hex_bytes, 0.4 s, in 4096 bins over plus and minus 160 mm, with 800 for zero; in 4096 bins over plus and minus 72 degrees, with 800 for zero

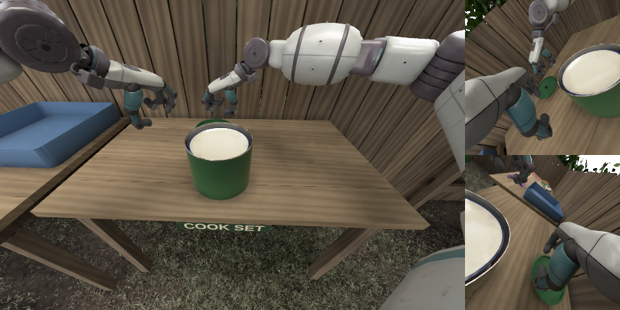R -54 271 606, -10 99 12, -98 -12 19, 19, tips 24 30 133, 25 85 134, 9 54 92. L -217 204 422, -5 97 24, -55 17 -82, 31, tips 24 -23 136, 24 -94 137, 9 -54 93. Base. Head -28 39. Camera 439, 0 63 77, 100 0 0

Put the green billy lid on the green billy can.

4E4956B7186A837904E0680486A7FB8047E480180D800808800800800800800800BE0800800800800800800800800800800800800800800
